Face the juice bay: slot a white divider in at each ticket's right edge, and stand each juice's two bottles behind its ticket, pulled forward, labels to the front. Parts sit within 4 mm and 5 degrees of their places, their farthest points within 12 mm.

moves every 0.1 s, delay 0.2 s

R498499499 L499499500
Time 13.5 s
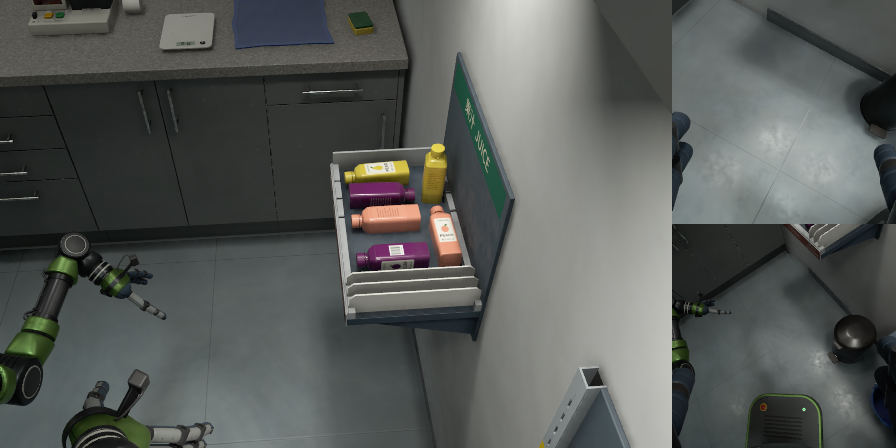C547 R441698348513575565591517462126t500425646i512574647m488574647e500722277 L382847509558578522546490412126t500575645i512426647m488426647e329811427

hold
R499496499e501497502 L499496499e500496500
R499493499e501493502 L499493499e500493500
R499488499e501489502 L499488499e500488500
R498484499e501485502 L499484499e500484500
R498480499e501481502 L499480500e500480501
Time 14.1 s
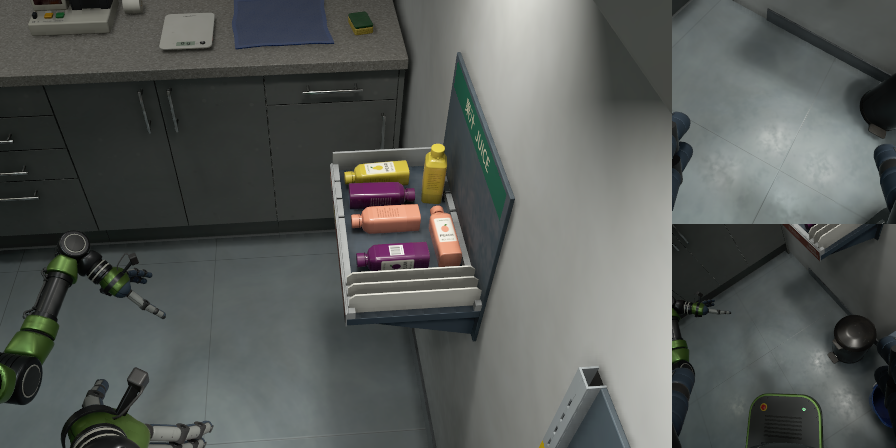C547 R441695348513575565591517462126t500425646i512574647m488574647e500720277 L381845509558578522546490412126t500575645i512426647m488426647e329809427

R498476499e501477502 L499476500e500477501
R499473499e501473503 L499473500e500475501
R499469499e501470503 L500469499e500474501
R499469499e501470503 L500469499e500473501
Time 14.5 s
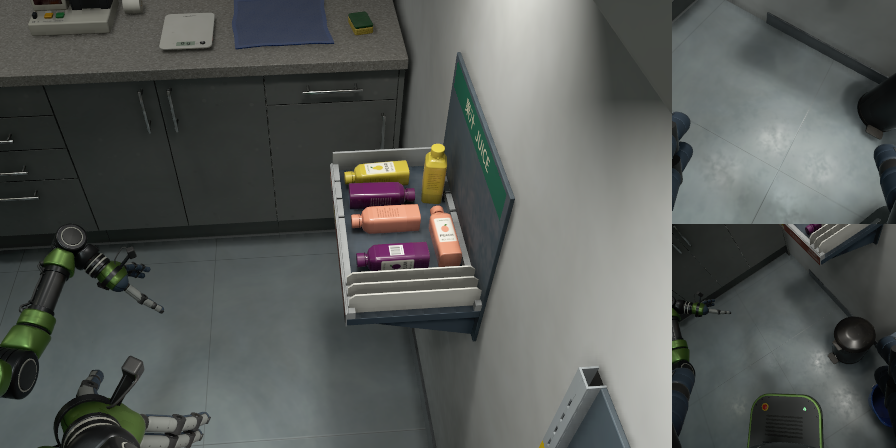C547 R441687348513575565591517462126t500425646i512574647m488574647e500713277 L381837509558578522546490412126t500575645i512426647m488426647e329802427

R498470499e501471502 L500470499e500473501
R498473499e501473502 L499472500e500473501
R498474499e501474502 L499473500e500473501
R498474499e501474502 L499473500e500473501
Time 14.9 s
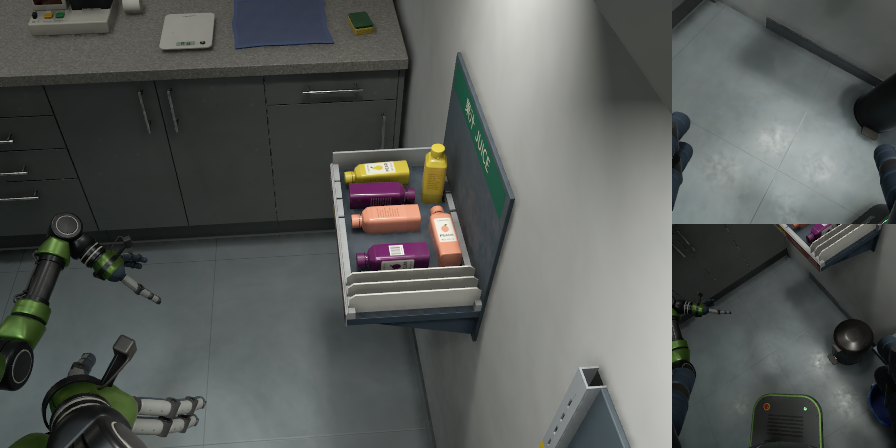C547 R441678348513575565591517462126t500425646i512574647m488574647e500703277 L382828509558578522546490412126t500575645i512426647m488426647e329793427

R499473499e501474502 L499473500e500473500
R499472499e501473503 L499472500e500473500
R499473499e502474503 L499473499e500473500
R498472499e501473503 L499472499e500473500
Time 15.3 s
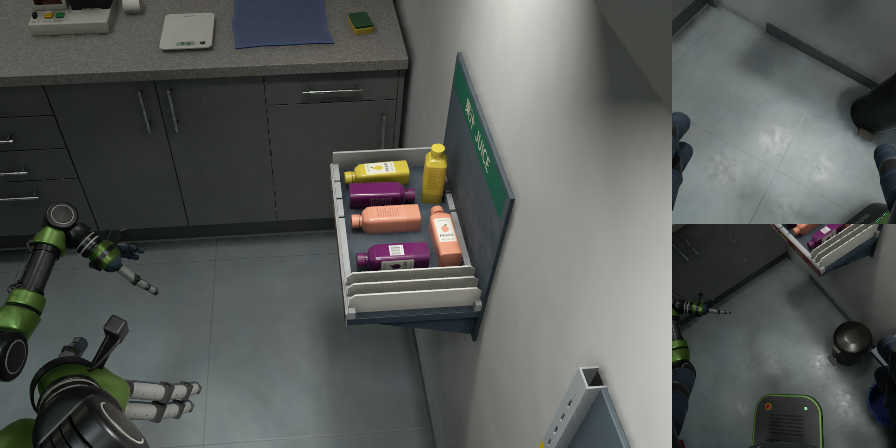C547 R441668348513575565591517462126t500425646i512574647m488574647e500694277 L382818509558578522546490412126t500575645i512426647m488426647e329785427

R498473499e501474502 L499473499e500473500
R498474499e501474502 L499474500e500473501
R498473499e501473502 L499473500e500473501
R498473499e501473503 L499473500e500473501
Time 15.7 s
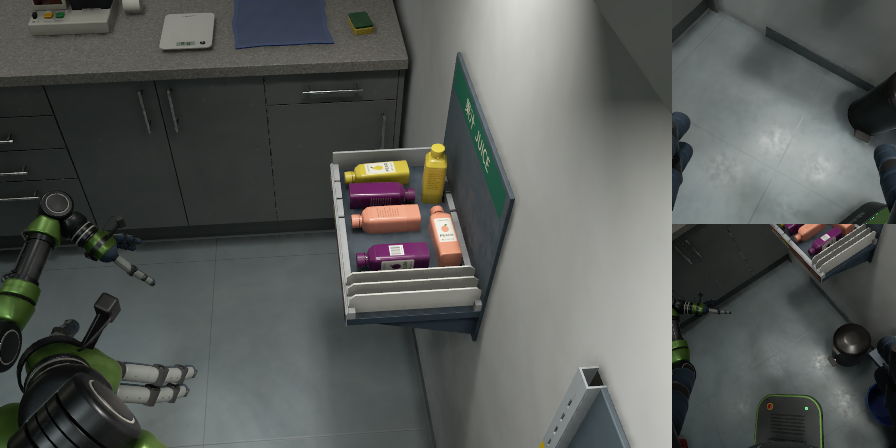C547 R441661348513575565591517462126t500425646i512574647m488574647e500685277 L382810509558578522546490412126t500575645i512426647m488426647e329776427

R498473499e501473503 L499472499e500473500
R498473499e502474503 L499473499e500473500
R499474499e502474503 L499473499e500473500
R499474499e502474503 L499474500e500473501
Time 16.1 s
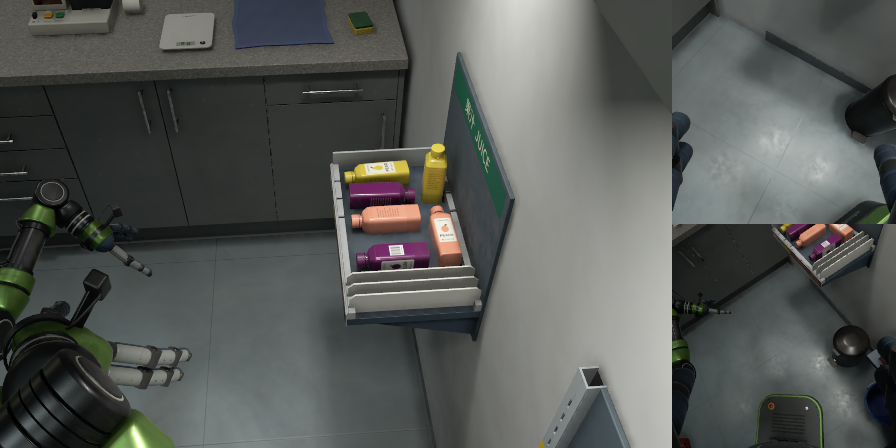C547 R441651348513575565591517462126t500425646i512574647m488574647e500676277 L381800509558578522546490412126t500575645i512426647m488426647e329767427

R499474499e501474502 L499474500e500473501
R498474499e501474502 L499474500e500473501
R498472499e501472502 L499472499e500473500
R498472499e501473502 L499472499e500473500
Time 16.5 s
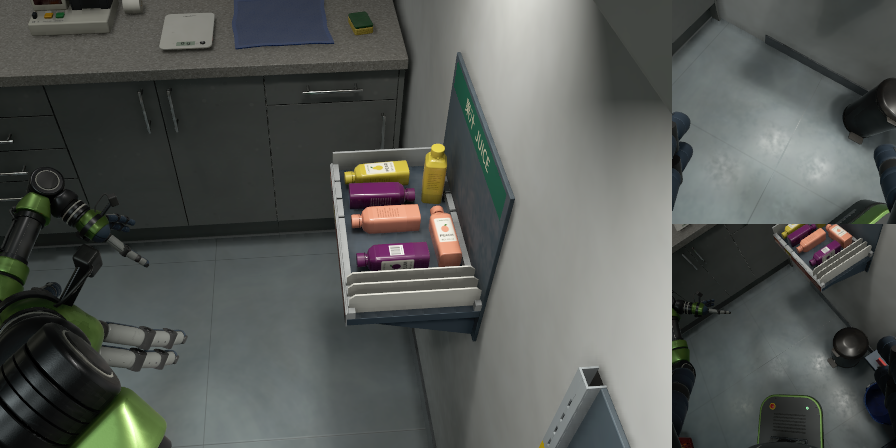C547 R441643348513575565591517462126t500425646i512574647m488574647e500668277 L382793509558578522546490412126t500575645i512426647m488426647e329758427

R498472499e501473503 L499473499e500473500
R498472499e501473503 L499472499e500473501
R498473499e501473503 L499473500e500473501
R498474499e501474503 L499473500e500473501
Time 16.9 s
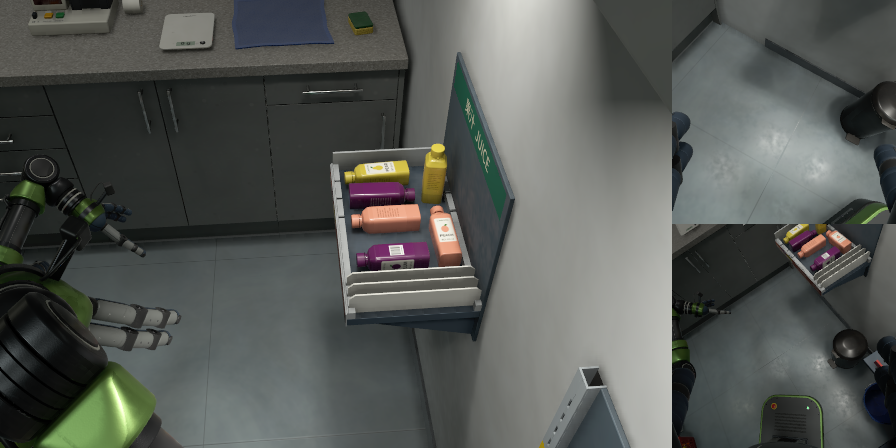C547 R441634348513575565591517462126t500425646i512574647m488574647e500659277 L381784509558578522546490412126t500575645i512426647m488426647e329749427

R498474499e501474502 L499473500e500473501
R498473499e501474502 L499473499e500473500
R498472499e501473503 L499472499e500473500
R498473499e502474503 L499473499e500473500
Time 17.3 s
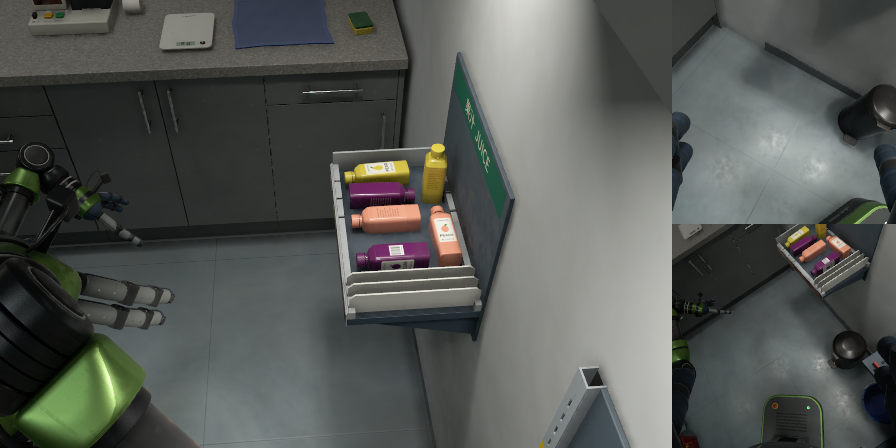C547 R441626349513575565591517462126t500425646i512574647m488574647e500650277 L382775509558578522546490412126t500575645i512426647m488426647e329740427

R499474499e502474503 L499474499e500473501
R499473499e502474503 L499473500e500473501
R499473499e501474502 L499473500e500473501
R498473499e501474502 L499473500e500473501
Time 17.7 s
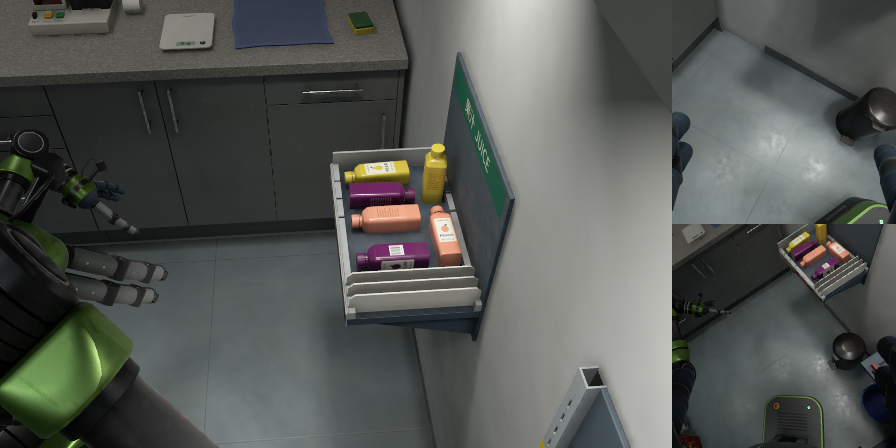C547 R441616349513575565591517462126t500425646i512574647m488574647e500641277 L382765509558578522546490412126t500575645i512426647m488426647e329732427

R498474499e501474502 L499474499e500473500
R498473499e501473502 L499472499e500473500
R498473499e501474502 L499473499e500473500
R498475499e502475502 L499475499e500473501
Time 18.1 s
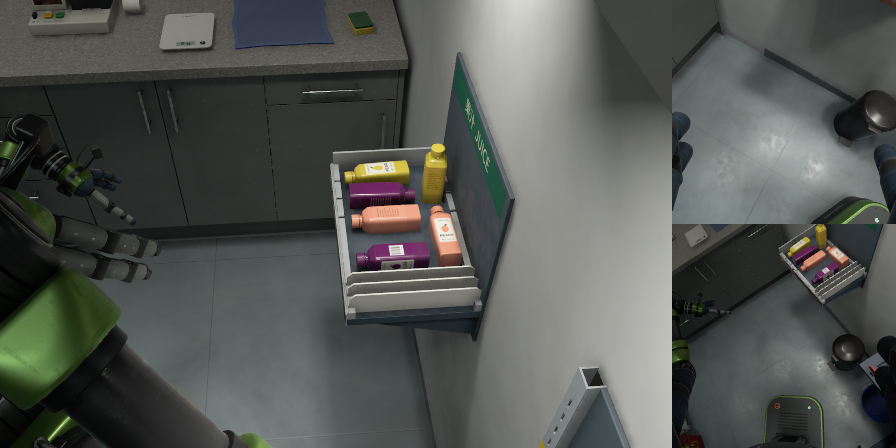C547 R441607349513575565591517462126t500425646i512574647m488574647e500632277 L382756509558578522546490412126t500575645i512426647m488426647e329723427

R498478499e502478502 L499478499e500473500
R498481499e502481502 L499482499e500476500
R498485499e502485502 L499485499e500481500
R498490499 L498490499e500488501
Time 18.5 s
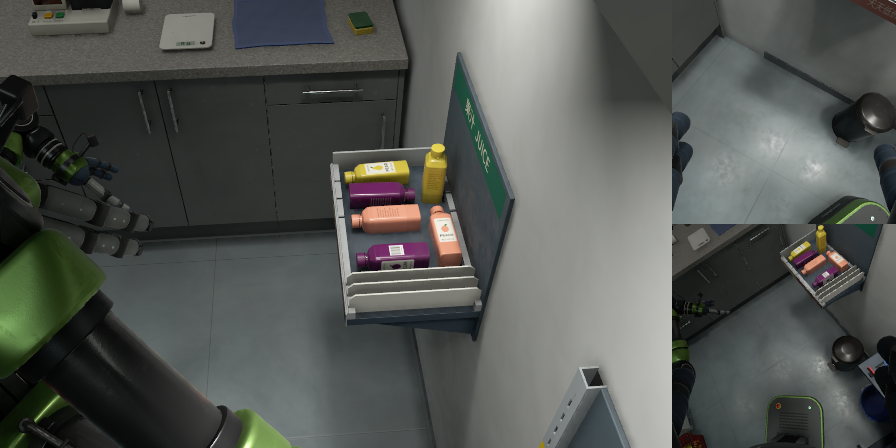C547 R441600349513575565591517462126t500425646i512574647m488574647e500625277 L382749509558578522546490412126t500575645i512426647m488426647e329714427

R498494499
L498497500
hold
L499498500
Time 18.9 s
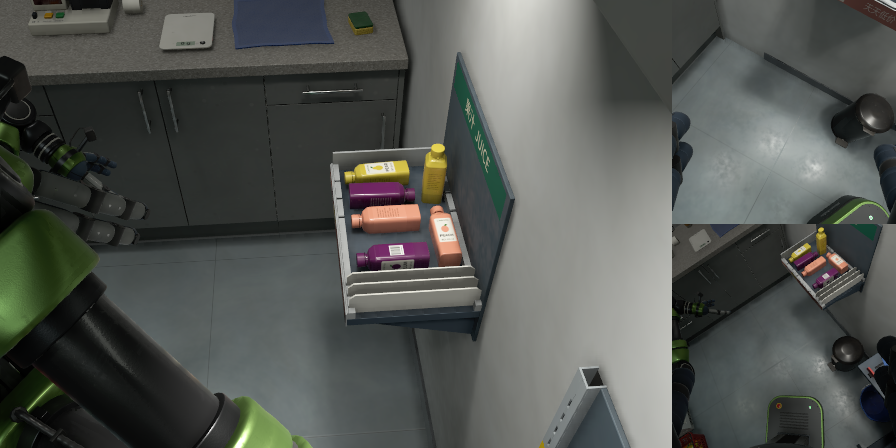C547 R441598349513575565591517462126t500425646i512574647m488574647e500622277 L382748509558578522546490412126t500575645i512426647m488426647e329711427

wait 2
L501496498502496500500t500492500i500508500m500508500
L502494497505491501500t500488500i500512500m500512500
L503490494508486501500t500488500i500512500m500512500
L504485492509483501500t500489500i500511500m500511500
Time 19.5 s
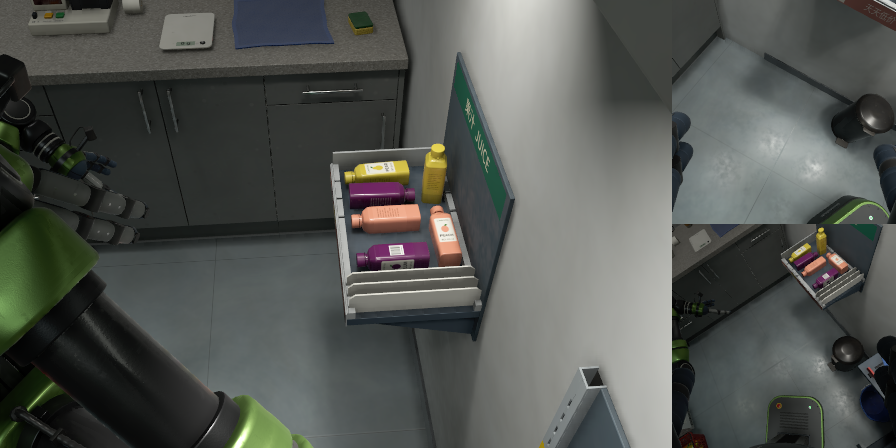C547 R441598349513575565591517462126t500425646i512574647m488574647e500622277 L382747509558578524548491413124t500571646i512430647m488430647e329713425

L504479489510481499500t500496501i500503501m500503501
L503473486510481498500t500484501i500512501m500512501
L501468483510481496500t500499500i500501500m500501500
L499464480510481494500t500486500i500511500m500511500
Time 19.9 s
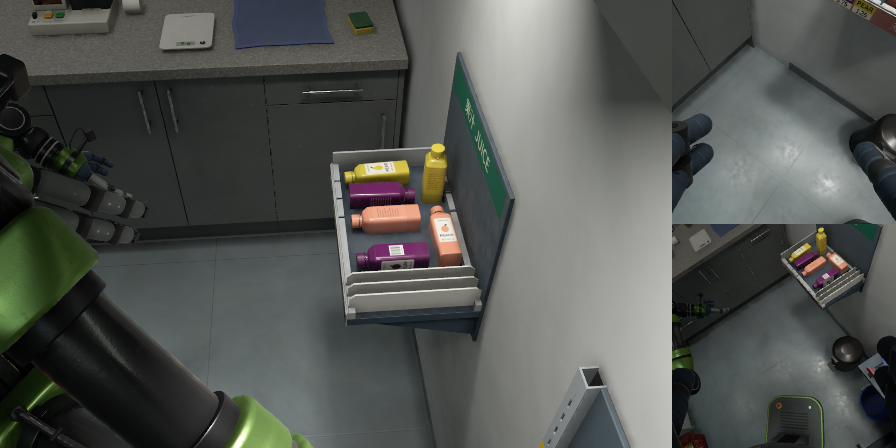C547 R441598349513575565591517462126t500425646i512574647m488574647e500622277 L383742507551575542564500423101t500559646i512441647m488441647e328719412

L498460477510481492500t500503499i500497499m500497499
L496458475510482491500t500504499i500498499m500498499
L496459474509485490500
L495463476507488491500
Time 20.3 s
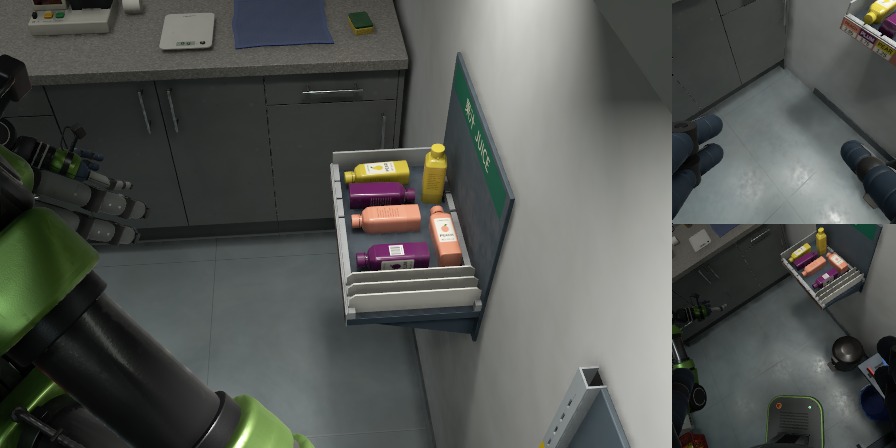C547 R441598349513575565591517462126t500425646i512574647m488574647e500622278 L383728500543565563581503441090t500553646i512446647m488446647e327724397

L496475484505492494500
L497486492
hold
hold
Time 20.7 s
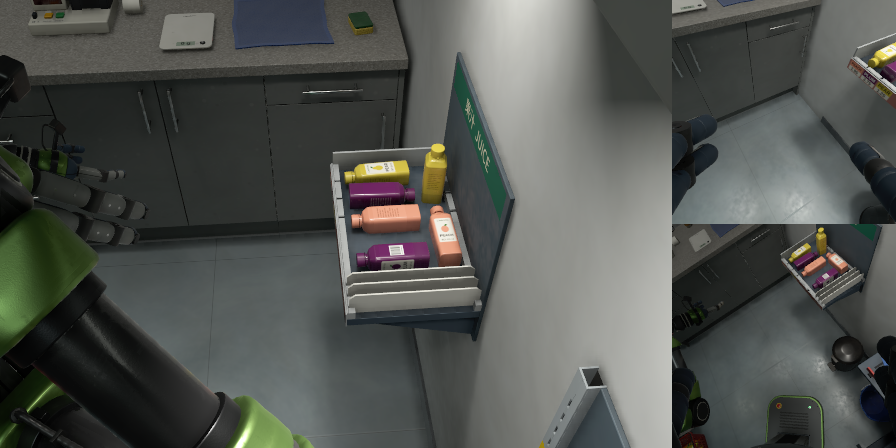C547 R441598348513575565591517462126t500425646i512574647m488574647e501622278 L382719494540558571587500451095t500557646i512444647m488444647e325726389

hold
hold
hold
hold
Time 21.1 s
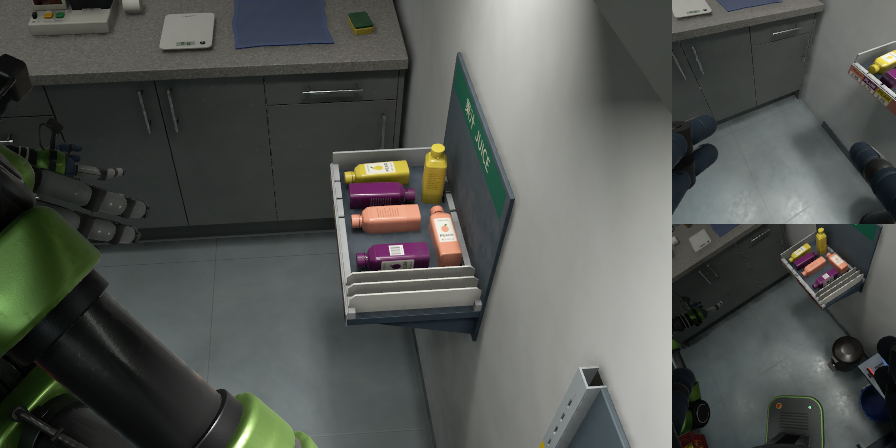C547 R441598349513575565591517462126t500425646i512574647m488574647e501622278 L382718494540557572587500451095t500557646i512444647m488444647e325726388

L497499498
hold
hold
hold
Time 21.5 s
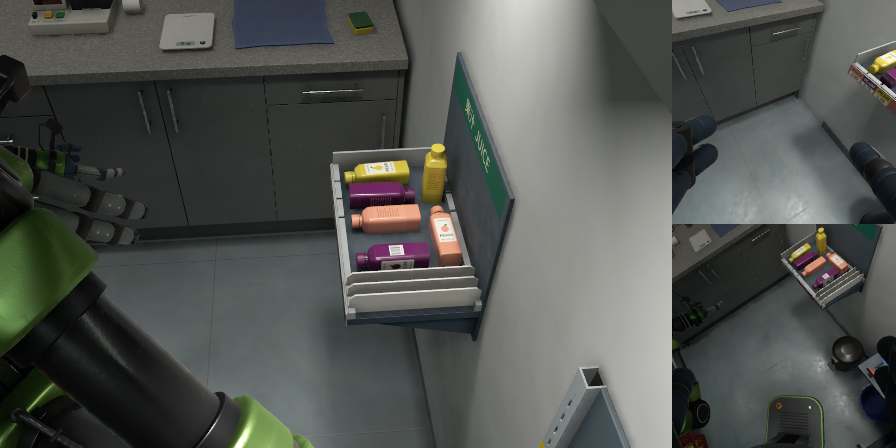C547 R441598348513575565591517462126t500425646i512574647m488574647e501622278 L382718494540557572587500451095t500557646i512444647m488444647e325726388

hold
hold
B501501498
B505505493
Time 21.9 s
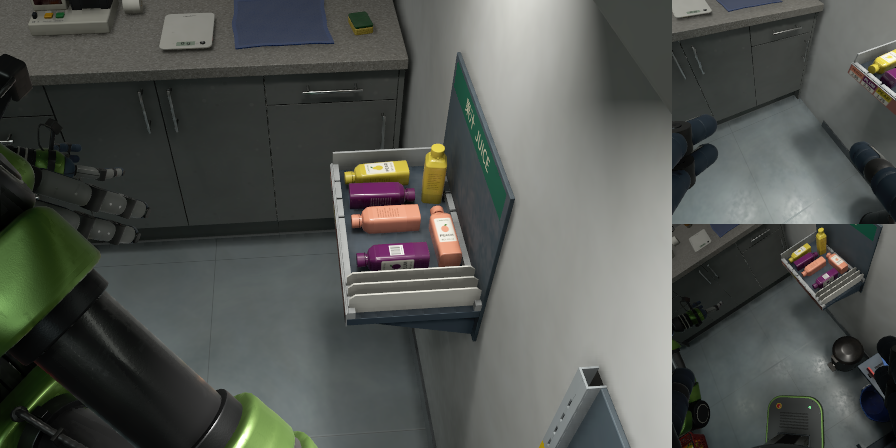C547 R441598349513575565591517462126t500425646i512574647m488574647e501622278 L382718494540557572587500451095t500557646i512444647m488444647e325726388

L498500500 B510511484
B517517474
B523522465
B529528457
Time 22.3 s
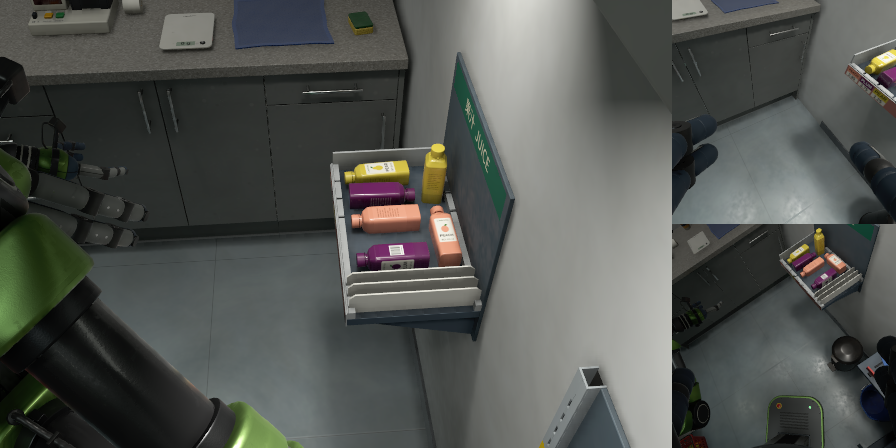C547 R441598348515575565590517459126t500425646i512574647m488574647e496622277 L386718496542557571586501448095t500557646i512444647m488444647e326726395

B533533450
B538536443
B543539436
B546543431
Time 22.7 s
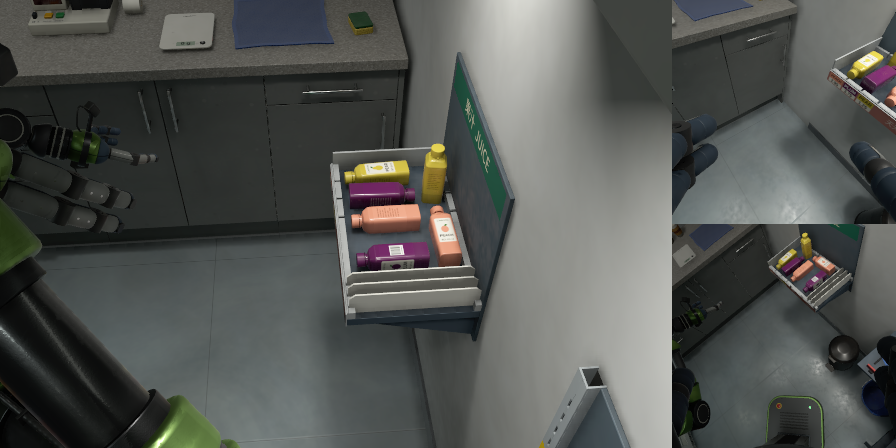C547 R437598357525575561582517446126t500425646i512574647m488574647e483622277 L406718511553557563577500436095t500557646i512444647m488444647e331726418

B549545427
B551546424
B553548422
B553549422
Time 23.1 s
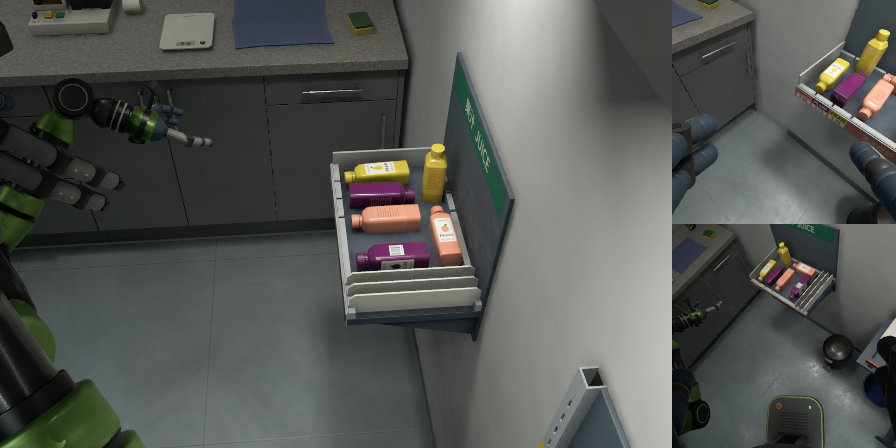C547 R436598366536575556571517431126t500425646i512574647m488574647e463622279 L434718523563557552563500423095t500557646i512444647m488444647e345726450

B553548422
B552547423
B550546425
B548544429
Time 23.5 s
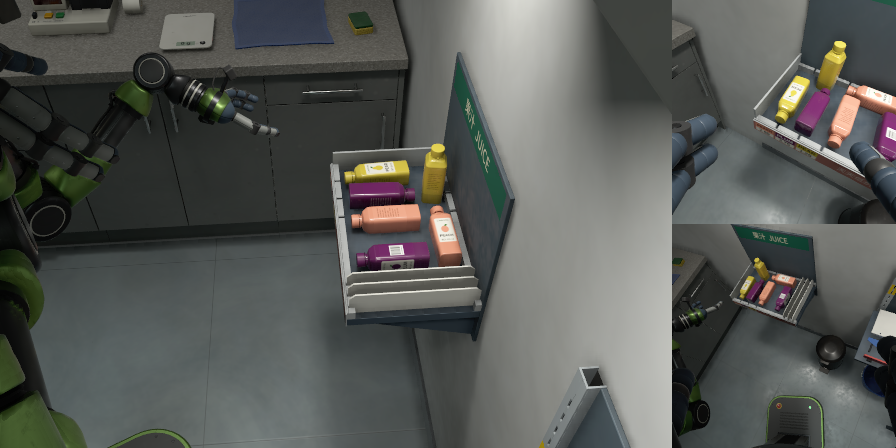C547 R436598379548575545553517417126t500425646i512574647m488574647e443622287 L471718531574557536544500410095t500557646i512444647m488444647e367726480

B544541434
B540537440
B536533446
B531529454
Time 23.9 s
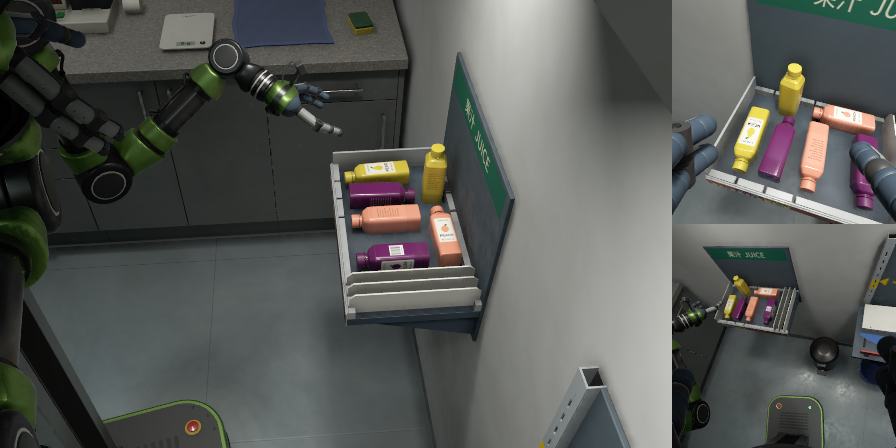C547 R439598389556575535535517408126t500425646i512574647m488574647e427622297 L504719531579557520524500403095t500557646i512444647m488444647e391726501

B525525462
B519519470
B513513479
B507508488
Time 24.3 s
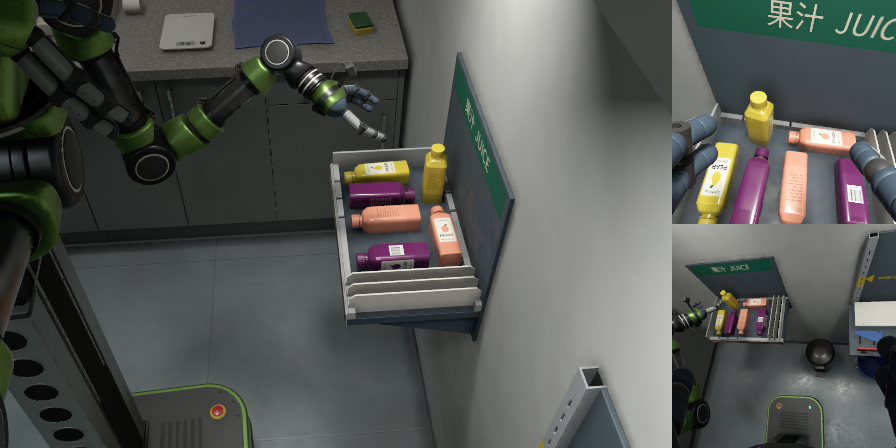C547 R442598394560575527522517404126t500425646i512574647m488574647e418622304 L526719527581557509511500401095t500557646i512444647m488444647e407726512

hold
hold
hold
hold
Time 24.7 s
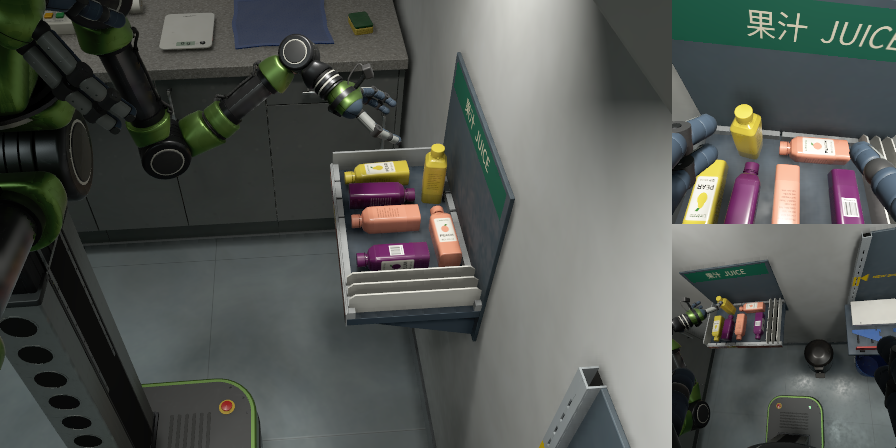C547 R443598395561575525519517403126t500425646i512574647m488574647e416622306 L530718525582557507508500400095t500557646i512444647m488444647e410726513

hold
hold
hold
hold
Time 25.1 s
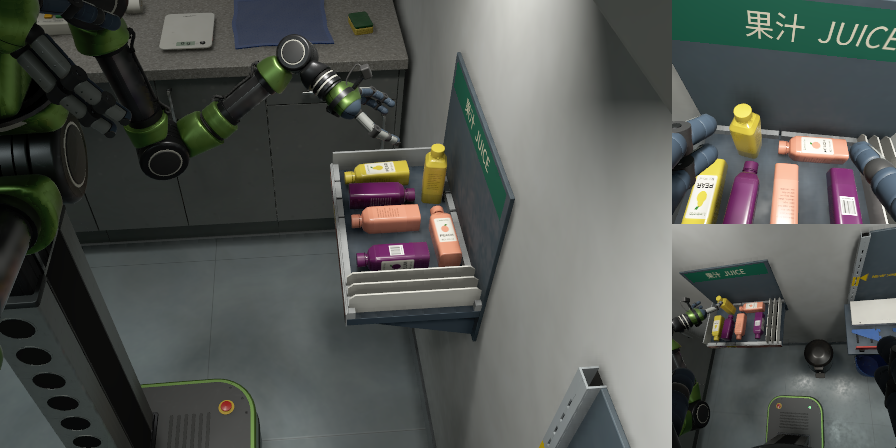C547 R442598394561575525519517403126t500425646i512574647m488574647e418622306 L530718525582557507508500400095t500557646i512444647m488444647e410726513

hold
hold
hold
hold
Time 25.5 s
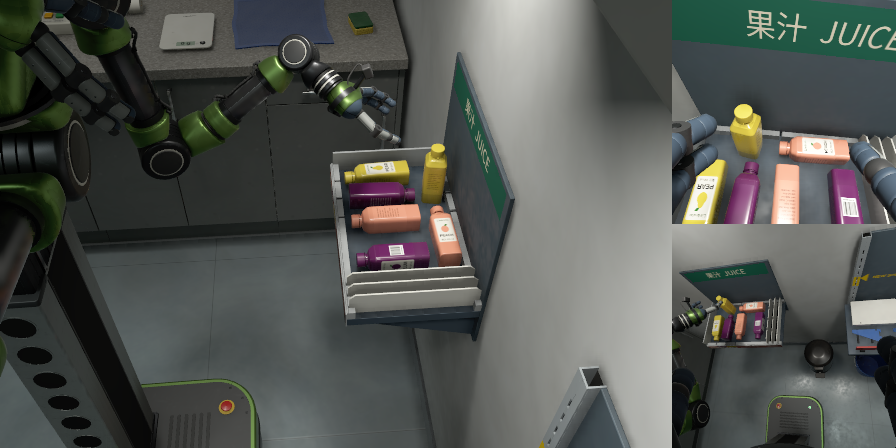C547 R442598395561575525519517403126t500425646i512574647m488574647e417622306 L530718525582557507508500400095t500557646i512444647m488444647e410726513

hold
L499504500500500505500
L499510498499501511500
L499527494499501516500
